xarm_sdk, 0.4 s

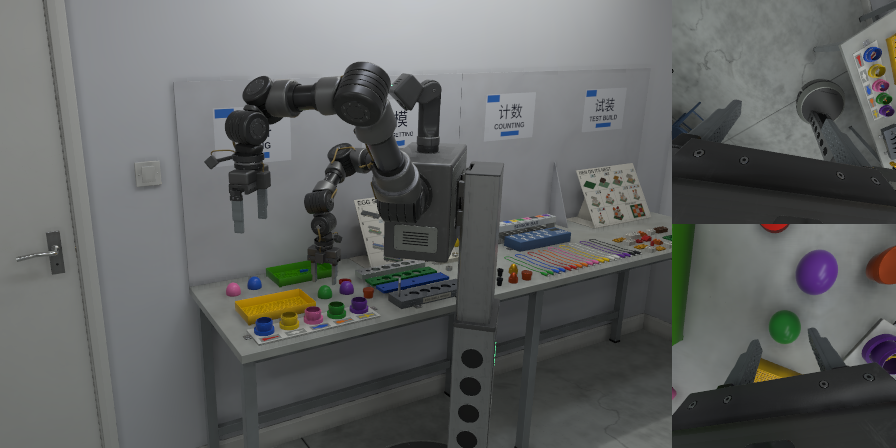R 433 -191 865, 0 0 -100, -100 7 0, 64. L 357 523 1287, 0 0 -100, 0 -100 0, 110. Base. Camera -229 1710 1660, 30 -91 -28, -95 -31 0
right.set_servo_cartesian([433.2, -191.2, 864.6, -179.8, -0.2, -94.3])
right.set_gripper_position(492)
left.set_servo_cartesian([357.3, 522.8, 1286.6, 179.9, 0.0, 0.0])
left.set_gripper_position(850)
base.move(0.0, 0.0, 0.0)

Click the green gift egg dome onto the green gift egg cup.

right.set_servo_cartesian([432.6, -191.4, 848.3, -180.1, 0.2, -94.3])
left.set_servo_cartesian([357.4, 522.8, 1286.7, 179.9, -0.1, 0.0])
